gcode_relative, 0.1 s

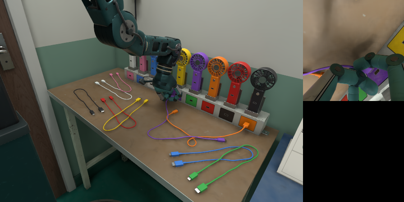R 472 11 16, 34 0 -94, 94 -2 34, 15, tips 0 29 104, 8 5 131, -8 5 131. Base. Camera -111 -419 439, 64 58 -50, 68 -73 1

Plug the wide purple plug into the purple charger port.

G91 G1 X1.9 Y0.1 Z0.2 A-0.5 B0.4 C-0.3 S0.5
